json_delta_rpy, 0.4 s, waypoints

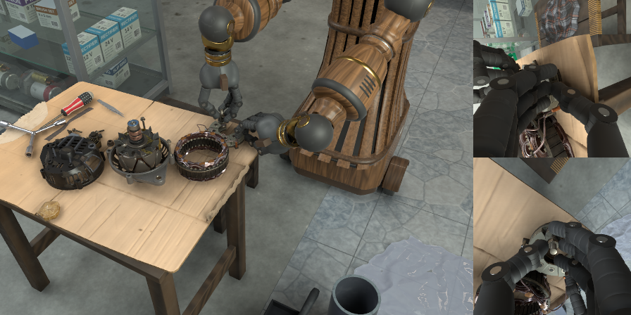R 494 -198 552, 0 0 -100, -69 72 0, 10, tips 0 -13 145, 23 5 147, 0 15 147, -23 8 147. L 513 -112 526, -30 -79 -54, 20 50 -84, 0, tips 0 7 144, 23 -4 146, 0 -7 147, -23 -8 148. Camera 1271 288 1242, -64 -37 -68, -48 88 -2

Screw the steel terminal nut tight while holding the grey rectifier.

{"right": {"position": {"x": -0.1, "y": 0.1, "z": -0.3}, "grip": 0.00, "thumb": {"thumb_x": 0.0, "thumb_y": 9.3, "thumb_z": -3.2}, "index": {"index_x": 0.0, "index_y": -4.0, "index_z": -2.1}, "middle": {"middle_x": 0.0, "middle_y": -4.1, "middle_z": -1.0}, "ring": {"ring_x": 0.0, "ring_y": -3.0, "ring_z": -1.2}}, "left": {"position": {"x": -0.4, "y": 0.2, "z": -1.3}, "rotation": {"roll": 0.1, "pitch": 0.1, "yaw": 0.0}, "thumb": {"thumb_x": 0.0, "thumb_y": -2.0, "thumb_z": 0.0}, "index": {"index_x": 0.0, "index_y": 0.1, "index_z": 0.0}, "middle": {"middle_x": 0.0, "middle_y": 3.8, "middle_z": -0.7}, "ring": {"ring_x": 0.0, "ring_y": 3.8, "ring_z": -1.7}}}
